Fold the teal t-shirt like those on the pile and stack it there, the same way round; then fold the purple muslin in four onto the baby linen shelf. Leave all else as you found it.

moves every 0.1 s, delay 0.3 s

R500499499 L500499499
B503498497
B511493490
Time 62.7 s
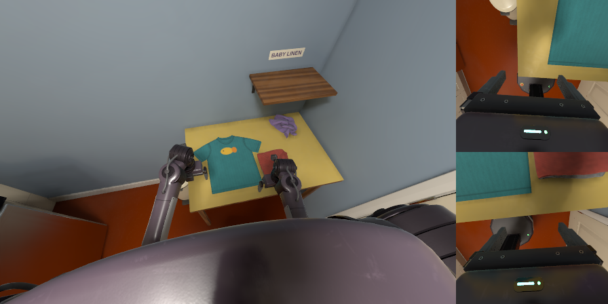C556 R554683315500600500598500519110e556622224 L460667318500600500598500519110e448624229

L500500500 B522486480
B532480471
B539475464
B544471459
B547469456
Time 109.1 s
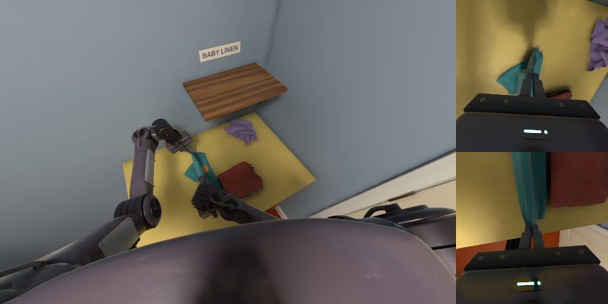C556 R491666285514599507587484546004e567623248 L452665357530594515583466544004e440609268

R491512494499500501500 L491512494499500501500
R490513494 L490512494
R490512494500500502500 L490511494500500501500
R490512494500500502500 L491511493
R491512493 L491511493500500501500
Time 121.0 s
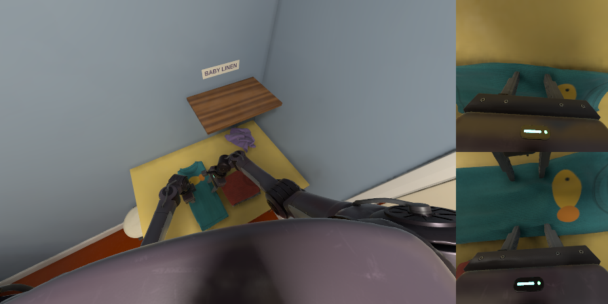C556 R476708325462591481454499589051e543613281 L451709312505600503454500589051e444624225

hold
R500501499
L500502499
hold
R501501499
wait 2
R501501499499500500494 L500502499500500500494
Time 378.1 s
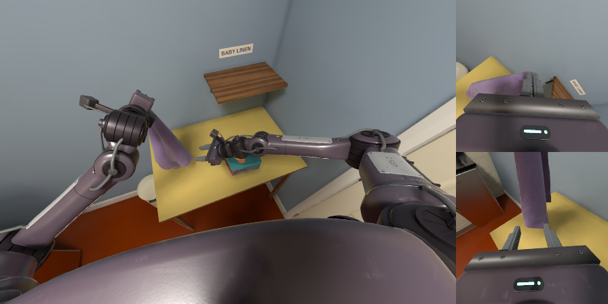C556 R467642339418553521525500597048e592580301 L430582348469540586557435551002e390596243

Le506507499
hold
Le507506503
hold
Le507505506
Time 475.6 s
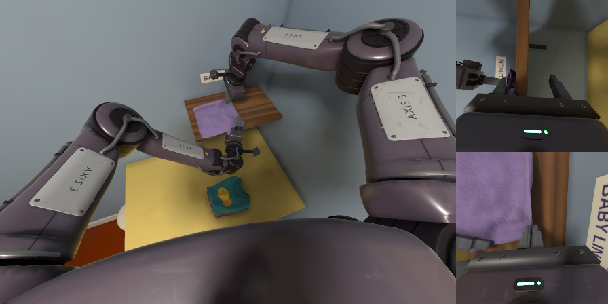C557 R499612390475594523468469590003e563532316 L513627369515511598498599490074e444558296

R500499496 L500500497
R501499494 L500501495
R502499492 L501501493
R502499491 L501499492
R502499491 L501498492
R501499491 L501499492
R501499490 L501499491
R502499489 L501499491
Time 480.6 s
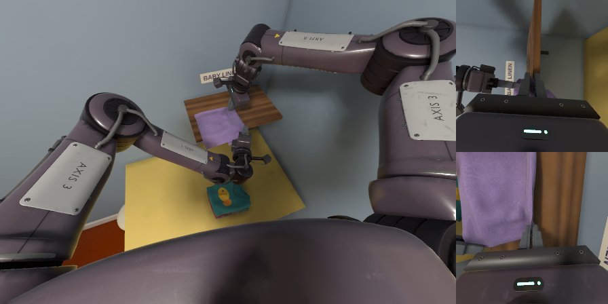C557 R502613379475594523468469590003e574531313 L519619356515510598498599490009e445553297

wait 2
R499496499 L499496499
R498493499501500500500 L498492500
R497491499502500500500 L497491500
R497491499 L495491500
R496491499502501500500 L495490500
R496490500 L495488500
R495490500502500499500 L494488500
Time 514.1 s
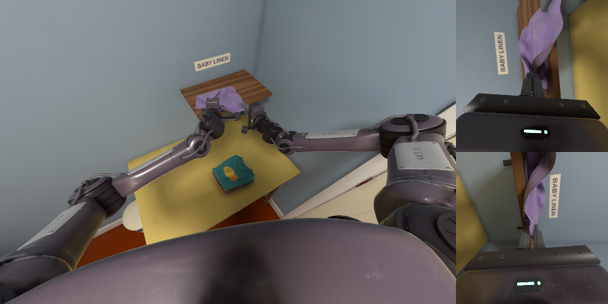C556 R517619393453510588495401509006e602566299 L485611383497538593501593462002e419597274

R498499498 L497502510496501499500
R498499498 L497503508497501499500
L497503506498501500500
L498502503499501500500
hold
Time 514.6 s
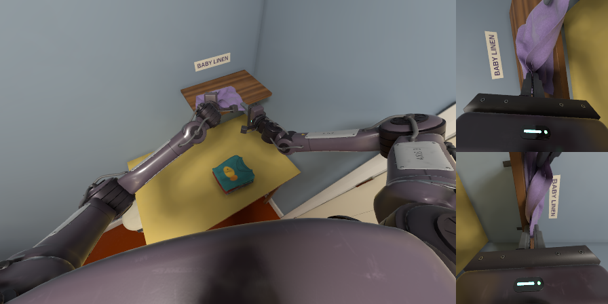C556 R516618392453510588495401509006e602566299 L484613391499546589501589454002e424599274

hold
L499498498500500500500
R499499498
L499499499
L500498502499502500500
L501496505498504500500
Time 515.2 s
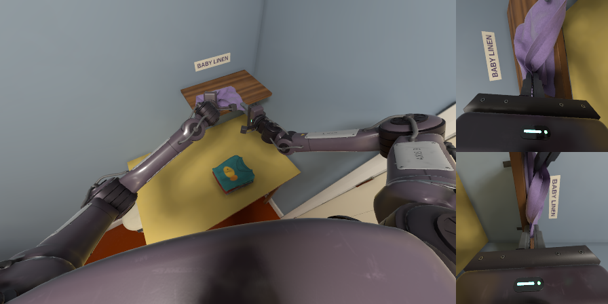C556 R516618392453510588495401509006e602566299 L483613392500547588500588453002e425599274

L502496507497505500500
L503497507496505501500
L504496507496506501500
L503496508496506500500
L504497509496506500500
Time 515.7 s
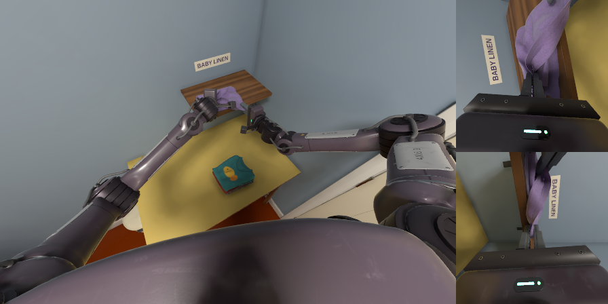C556 R516618392453510588495401509006e602566299 L484612395505550586497586450002e428599276

L505498509496507501500
L506499510497508501500
L508499511497508500500
L509499513497507500500
L510499514497507501500
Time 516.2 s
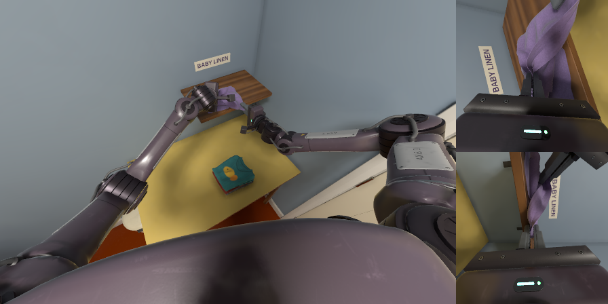C556 R516619392453510588495401509006e602566299 L487612400513557581490583444002e433597279

L510500512497508501500
L509500508498508501500
L503500502499504500500
L497499496
L492499489500497500500
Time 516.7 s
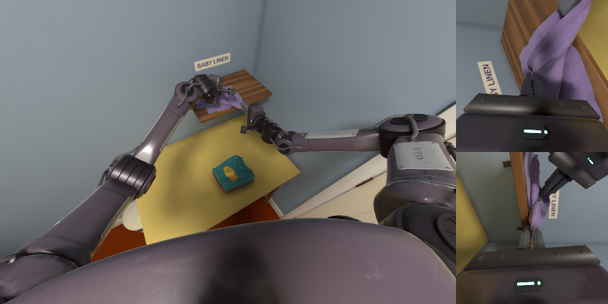C557 R516619392453510588495401509006e602566299 L493612408525562574480579442002e441586287

L488499484501494500500
L486500480502494499500
L486500478502494499500
L487500479502494500500
L489500482503494500500
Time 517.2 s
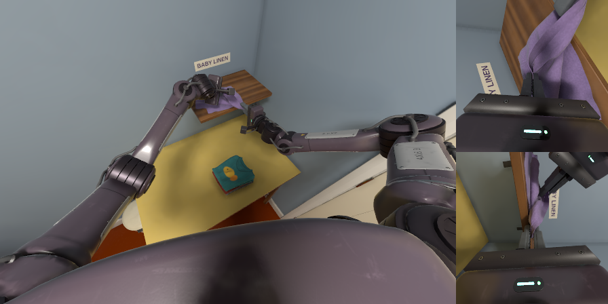C557 R516618392453510588495401509006e602566299 L491612406524562575481579441002e438590284

L492501483505494499500
L493501483507495498500
L494501485507495498500
L495501486507496499500
L497502488509497499500
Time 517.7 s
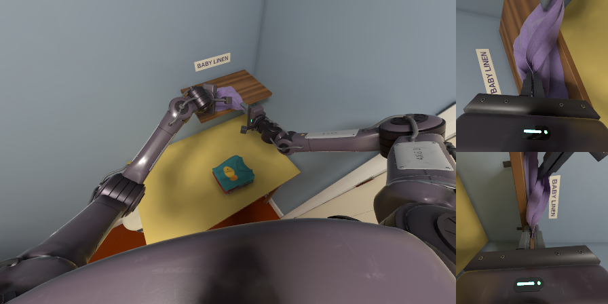C556 R516618392453510588495401509006e602566299 L485613396516557581489582444002e429599276

L497501490510497499500
L497501491509497499500
L498501492509498499500
L499501493508498499500
L498501494507498499500
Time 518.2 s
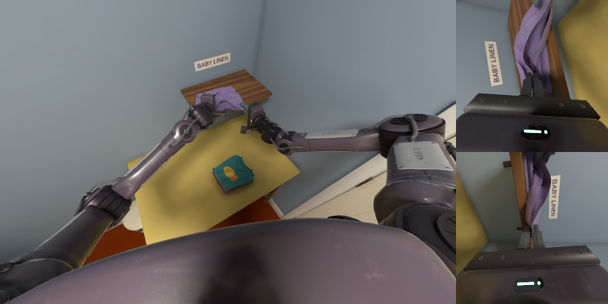C556 R516618392453510588495401509006e602566299 L484614389511543589494590457002e420602270

hold
hold
hold
L499499498
L499499498501500500500
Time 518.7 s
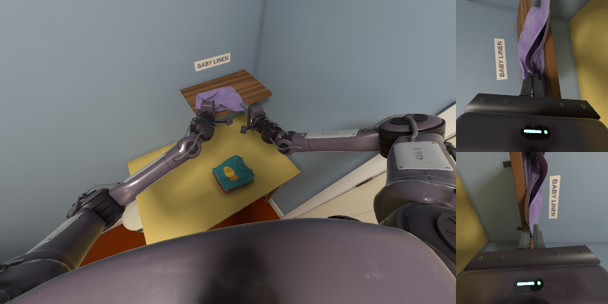C556 R516619392453510588495401509006e602566299 L483615386508532595497595469002e417602268

L499500500
L498500503
L498500504
L498500503500500499510
L498499501501500499505
L498498500501500500509
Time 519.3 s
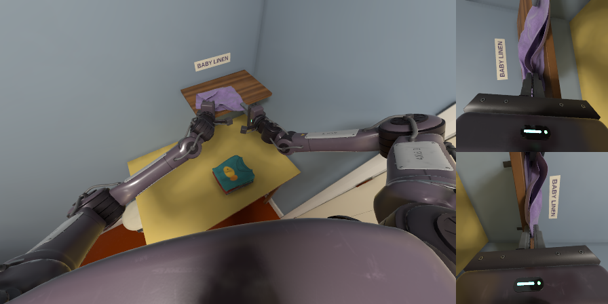C556 R516618392453510588495401509006e602566299 L483615388508531595497595469002e418602268

L498497500
L498496500500500500506
L499495499
L499495499500500500508
L498496499
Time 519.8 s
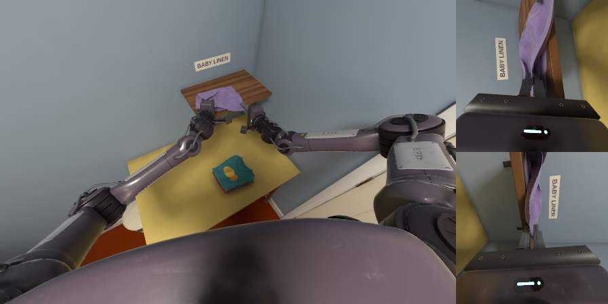C556 R516618392453510588495401509006e602566299 L482615389508530595498595470009e418602269

L498497499
L497497498
L496497497
L493498496
L491498494500500500503
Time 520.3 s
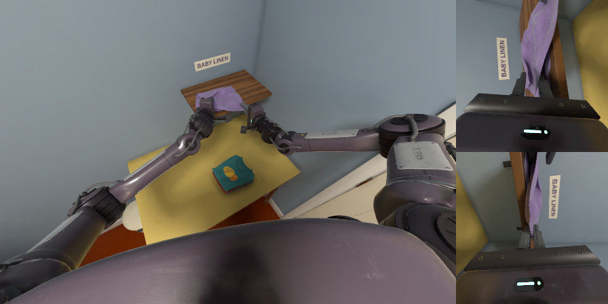C556 R516619392453510588495401509006e602566299 L482613389508530595498595470024e417601269

L489499493500500500503
L488499493
L488499493
L488499493
L489499494
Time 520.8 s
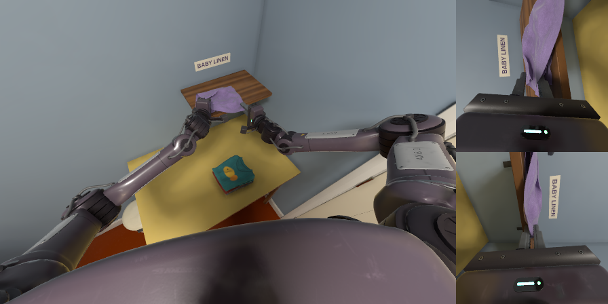C556 R516618392453510588495401509006e602566299 L478612387508530595498595470027e413601266

L491498494500500500505
L494497492501499500500
L496497490503497500504
L498496488503497500500
L499495486503497500504
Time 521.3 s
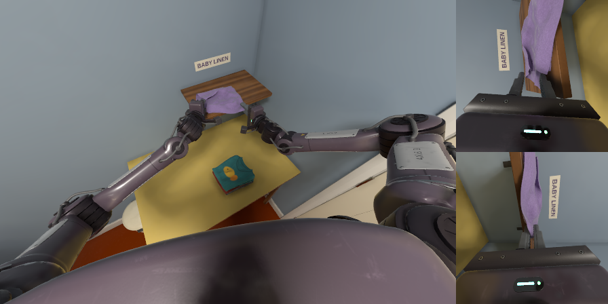C556 R516618392453510588495401509006e602566299 L472612384508530595498595470032e409602263

L501496484503497499500
L503497484504497500505
L506498484505496500500
L509499484506496500505
L511501483506497500500
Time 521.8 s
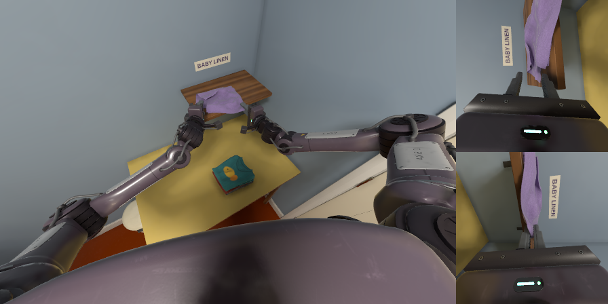C556 R516618392453510588495401509006e602566299 L472611378504526597500597474040e408602261

L511503484506497500506
L509505486506497500500
L507505489506497500500e514505505
L506506494505498500500
L505508498504499500505
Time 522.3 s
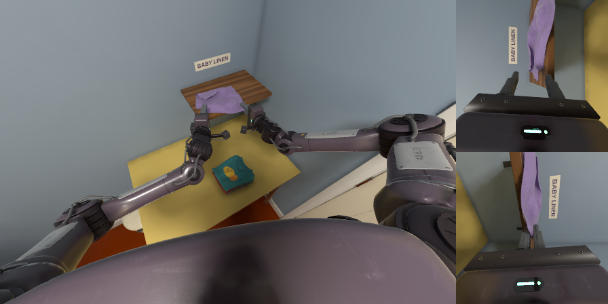C556 R516619392453510588495401509006e602566300 L478611369497514599501599486056e414605262

L505510499503499500500
L505511500503499500503
L505512500503499500500
L504512500503499500500
L503507500
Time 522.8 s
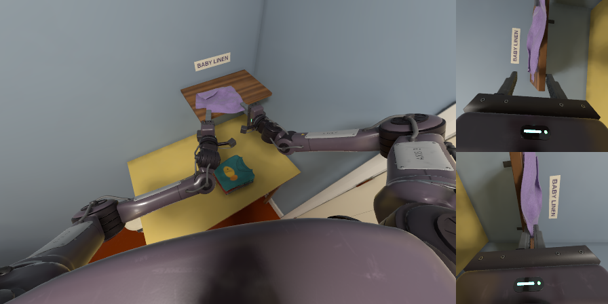C556 R516618392453510588495401509006e602566299 L481615368494507600501600493061e419607263

L500502499
hold
hold
hold
hold
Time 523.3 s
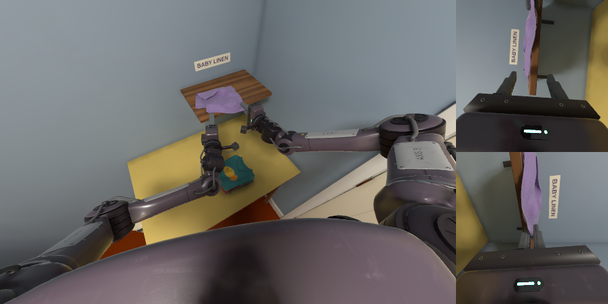C556 R516618392453510588495401509006e601566299 L483620368493503600501600497064e423609262

L499499504
L499499509
L498499512
L498500514
L498499514
